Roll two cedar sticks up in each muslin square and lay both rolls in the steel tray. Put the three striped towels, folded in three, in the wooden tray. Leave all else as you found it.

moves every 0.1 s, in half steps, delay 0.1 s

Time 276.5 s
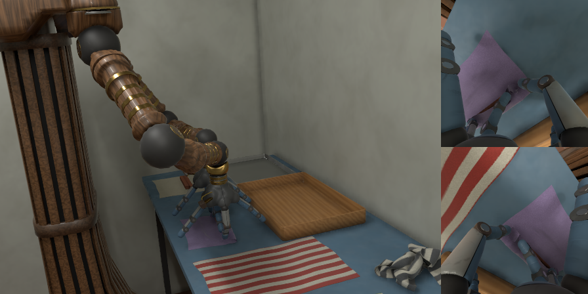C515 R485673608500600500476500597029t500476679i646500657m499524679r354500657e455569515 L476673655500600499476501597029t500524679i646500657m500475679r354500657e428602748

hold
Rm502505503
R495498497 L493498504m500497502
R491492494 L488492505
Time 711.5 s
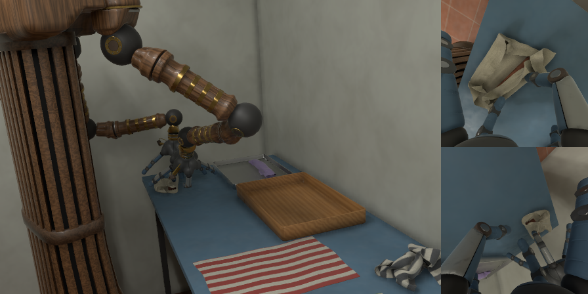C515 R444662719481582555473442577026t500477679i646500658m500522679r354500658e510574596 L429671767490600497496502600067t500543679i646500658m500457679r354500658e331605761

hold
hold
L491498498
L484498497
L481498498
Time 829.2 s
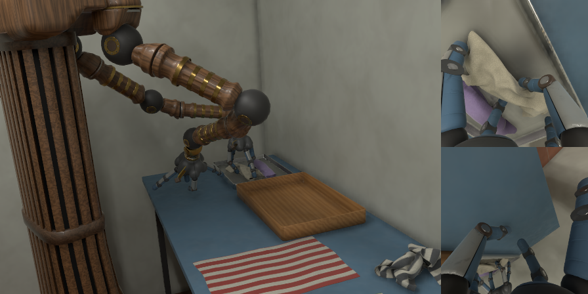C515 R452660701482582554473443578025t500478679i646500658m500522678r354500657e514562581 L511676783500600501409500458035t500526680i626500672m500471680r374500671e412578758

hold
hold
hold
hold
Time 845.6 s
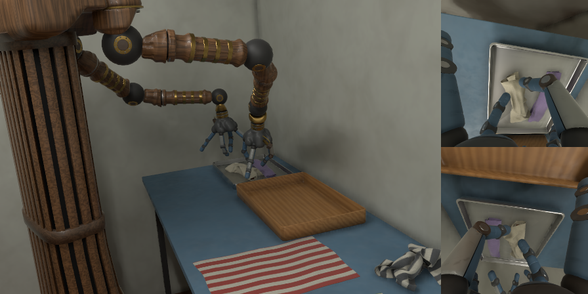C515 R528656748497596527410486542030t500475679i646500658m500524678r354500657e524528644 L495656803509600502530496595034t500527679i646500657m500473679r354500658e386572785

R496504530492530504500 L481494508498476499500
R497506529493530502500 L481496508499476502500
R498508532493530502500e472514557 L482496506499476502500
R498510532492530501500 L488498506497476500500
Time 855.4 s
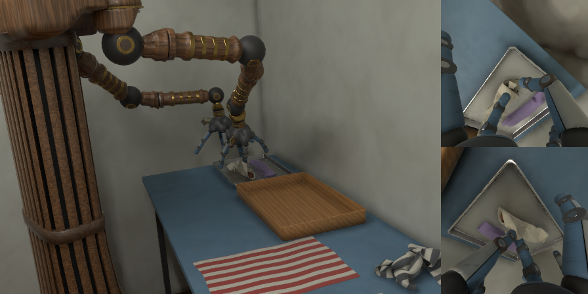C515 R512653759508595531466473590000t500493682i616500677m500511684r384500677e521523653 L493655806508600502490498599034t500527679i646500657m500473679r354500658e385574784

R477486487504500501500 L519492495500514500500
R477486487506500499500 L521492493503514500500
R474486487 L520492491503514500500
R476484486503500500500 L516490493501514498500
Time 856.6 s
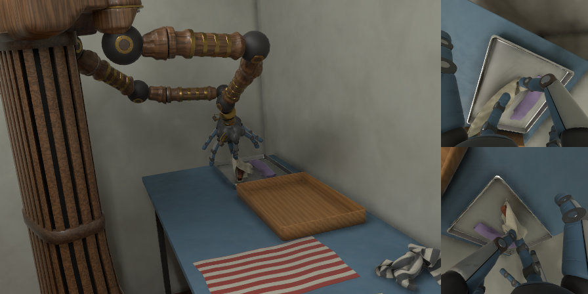C515 R503647754508593537465468588000t500493682i616500677m500511684r384500677e523521647 L502652805508600502510497599034t500527679i646500657m500473679r354500658e393569783

hold
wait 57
R498494499503500500500 L493496499498498499500
R497490503 L486496502500496497500
R496488505504498498500 L479496504500492497500
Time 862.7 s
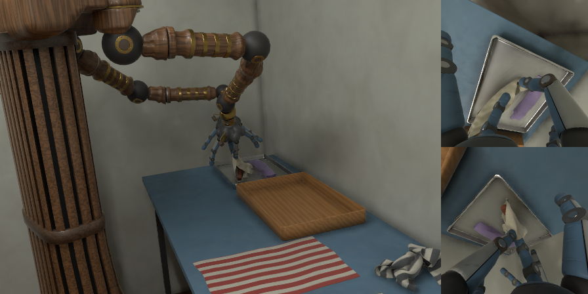C515 R503646755508592538465467588000t500493682i616500677m500511684r384500677e524521647 L501652805509600502508497600034t500527679i646500657m500473679r354500658e391570784

R497484507507498498500e499498504 L473496504500490497500
R498484509507500498500 L472494506500488497500
R495484509507500498500 L472494506498488499500
R497484507507498498500 L473494504498490499500
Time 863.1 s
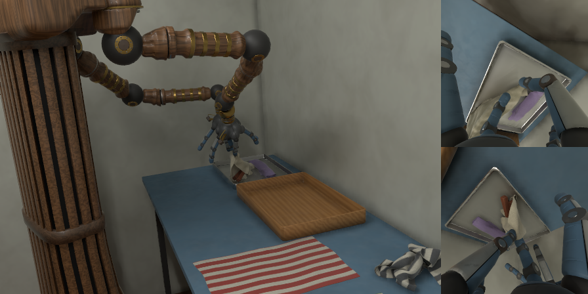C515 R502643757509590542464463586000t500493682i616500677m500511684r384500677e524521646 L495651807511599502499498600034t500527679i646500657m500473679r354500658e384573785

R499484507507498498500 L473494504500490497500
R498484509507498501500 L473496504500488497500
R497482507508498499500 L473496504498488499500
R497482507507498498500 L472496503498490499500e482504503
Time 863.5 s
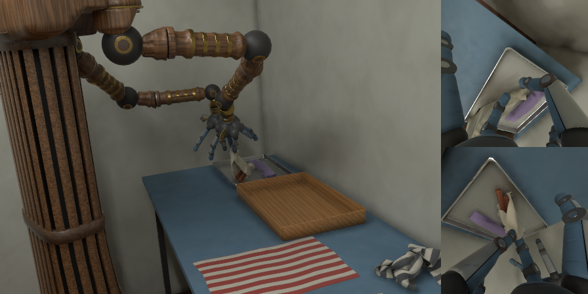C515 R502640760510588547462459583000t500493682i616500677m500511684r384500677e525521643 L489651808513599503491498600034t500527679i646500657m500473679r354500658e377577786

R497482507507498498500 L473496502500490497500e479504504
R498480509508500499500 L473496502500488497500
R498480509508500499500 L473496499498490499500
R497478507506498499500 L474496497498492499500
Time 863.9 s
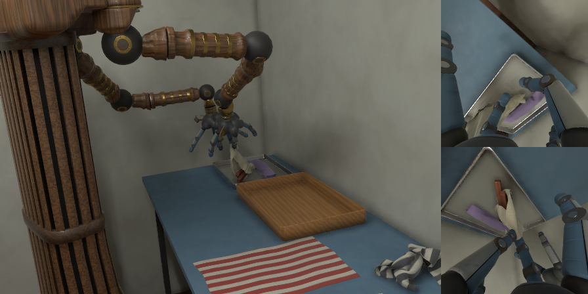C515 R502635762510585552461455581000t500493682i616500677m500511684r384500677e525522641 L484650809515599503482499598034t500527679i646500657m500473679r354500658e370579786

R498476506506498499500 L474498497500490497500
R499474507508498499500 L474498497500490497500
R498474506508498499500e501494498 L474498497498492499500
R498474506507498498500e500490503 L473498496498492499500
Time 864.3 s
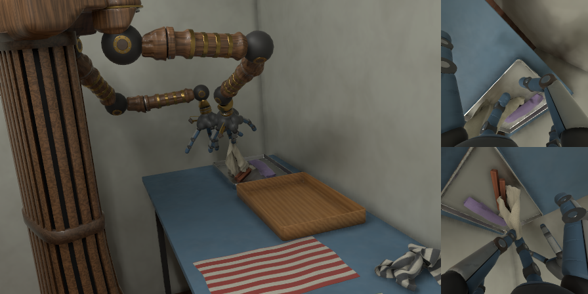C515 R502629765510582557459451577000t500493682i616500677m500511684r384500677e526520639 L477650809516599504475500597034t500527679i646500657m500473679r354500658e364583785

R497474507506498499500e501494498 L474498494500492497500
R499474507506498499500 L474500497500490497500
R499474507507498498500 L475500496498490499500
R498474506508498499500 L474498494498492499500
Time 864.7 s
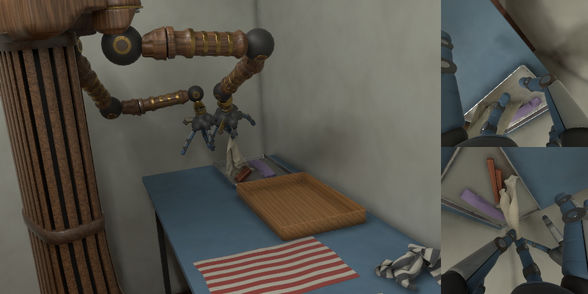C515 R502624767510579561458448574000t500493682i616500677m500511684r384500677e527519638 L472650808518598504468502595034t500527679i646500657m500473679r354500658e357587783

R499474504507498501500 L474498494500492497500
R498474506506498499500 L474498494500492497500
R498476506507498498500 L474498494498490499500
R498480506 L478500495498492499500
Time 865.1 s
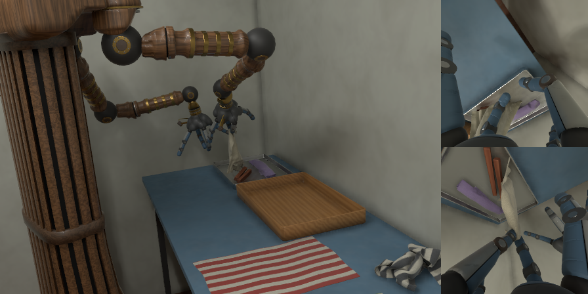C515 R501619769509576564456445572000t500493682i616500677m500511684r384500677e527519635 L467650807520598505462503592034t500527679i646500657m500473679r354500658e351591780

R499486502504500501500 L487498497498496499500
R500492500 L494498498
hold
R500498497501500498500 L500498497
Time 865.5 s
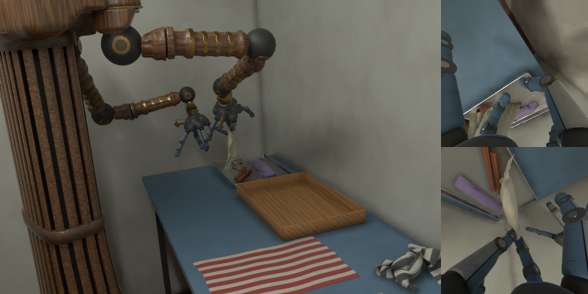C515 R502617770509575565456444571000t500493682i616500677m500511684r384500677e527520635 L465650807520598505460504592034t500527679i646500657m500473679r354500658e350592779

hold
hold
hold
hold
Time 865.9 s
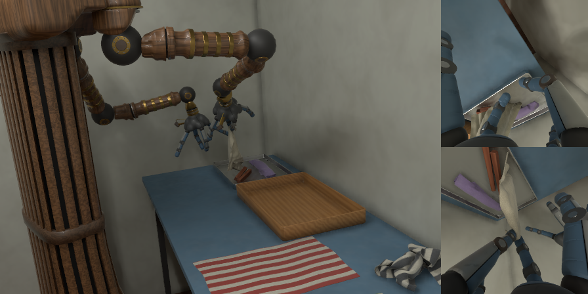C515 R501617770510575566456444570000t500493682i616500677m500511684r384500677e527520634 L465650807520598505460504592034t500527679i646500657m500473679r354500658e350592779

hold
hold
hold
hold
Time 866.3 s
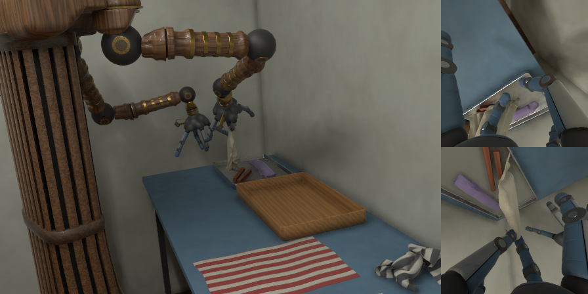C515 R501617770510575566456444570000t500493682i616500677m500511684r384500677e527520634 L465650807520598505460504592034t500527679i646500657m500473679r354500658e350592779

hold
hold
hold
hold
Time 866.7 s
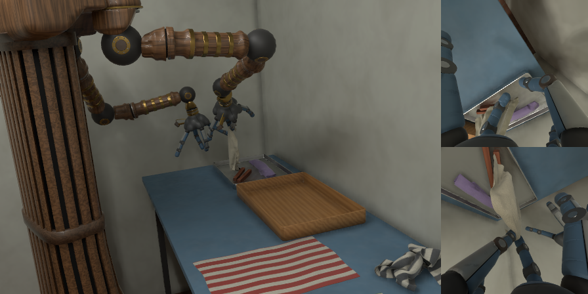C515 R501617770510575566456444570000t500493682i616500677m500511684r384500677e527520634 L465650807520598505460504592034t500527679i646500657m500473679r354500658e350592779

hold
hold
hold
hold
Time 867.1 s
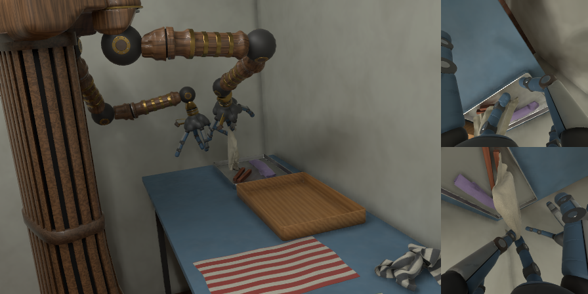C515 R501617770510575566456444570000t500493682i616500677m500511684r384500677e527520634 L465650807520598505460504592034t500527679i646500657m500473679r354500658e350592779

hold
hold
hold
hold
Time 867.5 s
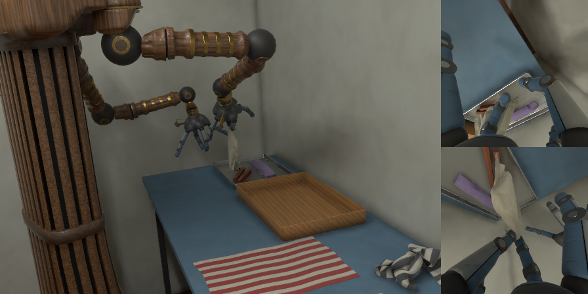C515 R501617770510575566456444570000t500493682i616500677m500511684r384500677e527520634 L465650807520598505460504592034t500527679i646500657m500473679r354500658e350592779

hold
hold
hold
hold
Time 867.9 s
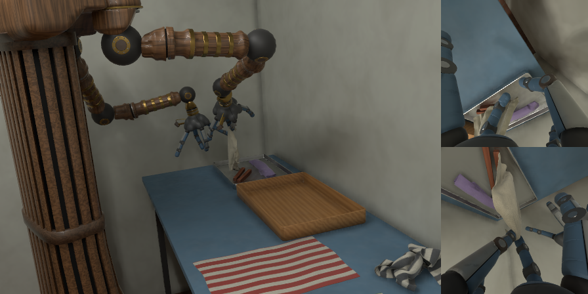C515 R501617770510575566456444570000t500493682i616500677m500511684r384500677e527520634 L465650807520598505460504592034t500527679i646500657m500473679r354500658e350592779

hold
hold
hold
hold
R498490499
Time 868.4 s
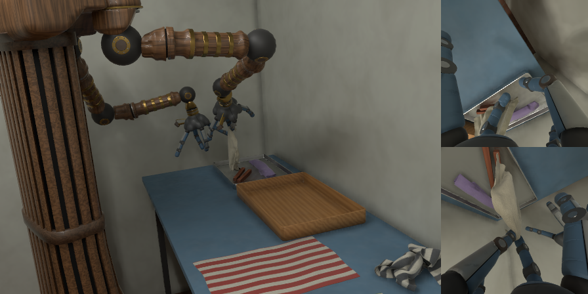C515 R501617770510575565456444570000t500493682i616500677m500511684r384500677e527520634 L465650807520598505460504592034t500527679i646500657m500473679r354500658e350592779

R497482500503498500500
R496476499506498499500e501488498
R494472501506498499500e502490494
R493468502506498499500e502492494
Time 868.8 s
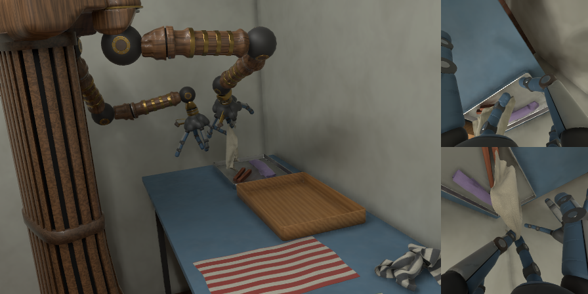C515 R501612770509573568455442568000t500493682i616500677m500511684r384500677e528518633 L465650807520598505460504592034t500527679i646500657m500473679r354500658e350591779

R494468501507498501500
R494468501507498501500
R493468499507498501500
R493468497507498498500
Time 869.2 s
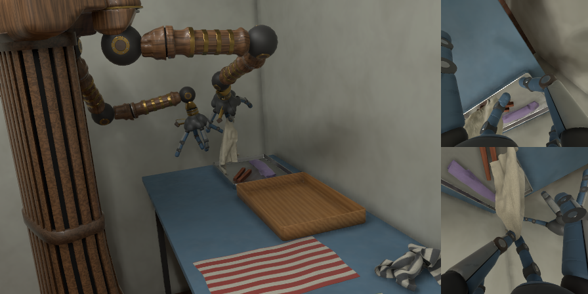C515 R500605771508570571454439565000t500493682i616500677m500511684r384500677e529517630 L465650807520598505460504592034t500527679i646500657m500473679r354500658e350592779

R493468497507498498500
R490470497507498501500
R489470494507498501500
R489470491506496499500e503490487
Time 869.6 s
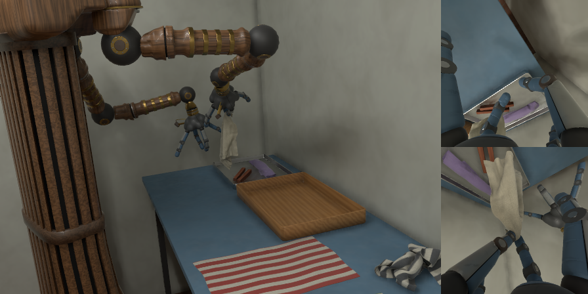C515 R498599771507566575453436561000t500493682i616500677m500511684r384500677e529517626 L465650807520598505460504592034t500527679i646500657m500473679r354500658e350592779

R488470490506496499500e502486491
R488472490506498499500
R485472490506498499500
R488470490506498499500
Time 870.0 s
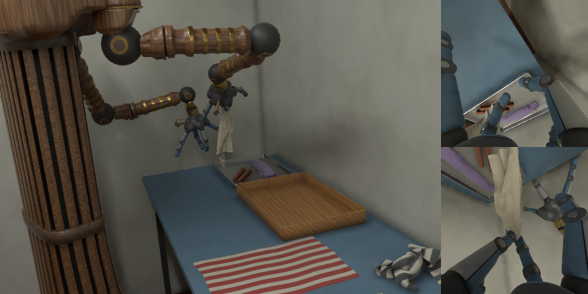C515 R495592769506563578451434557000t500493682i616500677m500511684r384500677e530515623 L465650807520598505460504592034t500527679i646500657m500473679r354500658e350591779

R488472490506498499500
R489478491506498499500
R491484492
R495490496503500500500
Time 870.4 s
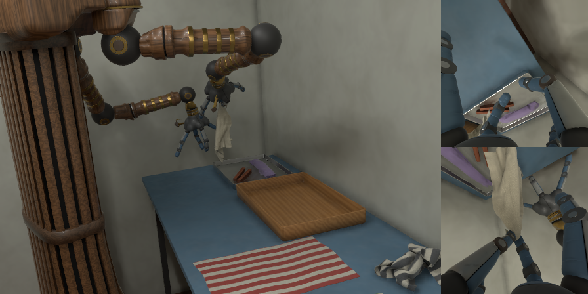C515 R493587767505560580450432555000t500494682i616500677m500511684r384500677e530515620 L465650807520598505460504592034t500527679i646500657m500473679r354500658e350591779

hold
hold
hold
hold
